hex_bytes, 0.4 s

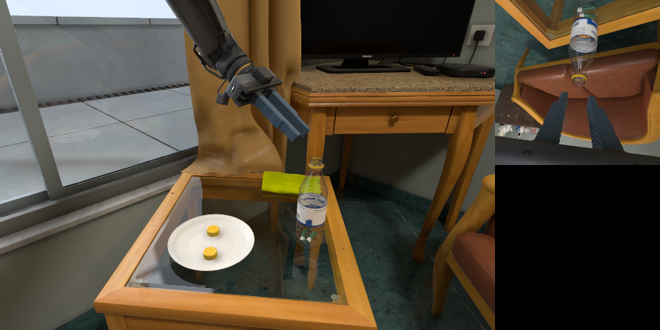R 107 201 599, 64 58 -51, 63 -1 78, 32. Camera 964, 0 42 91, 100 1 0

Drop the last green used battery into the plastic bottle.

88080059D7FBB4F800BFE
